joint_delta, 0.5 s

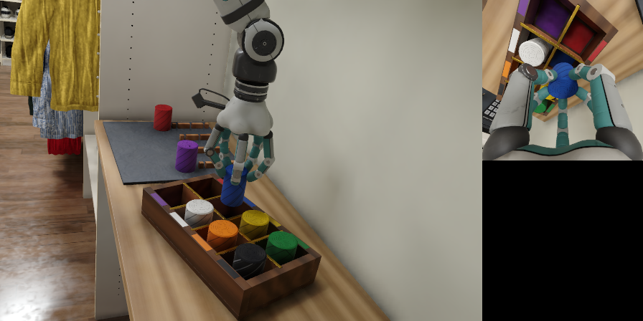R joints 8 41 98 0 40 -8, 611 -73 143, 0 0 -100, 100 0 0, 42, tips 0 -28 146, 29 -9 146, 18 25 146, -17 23 145, -29 -10 146. Torso joints 824. Base. Camera 358 -755 503, 32 85 -42, 95 -28 16

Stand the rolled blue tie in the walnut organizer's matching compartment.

R499548492500460500485t500505498i488504495m493491495r504493497l512504495 B500500500
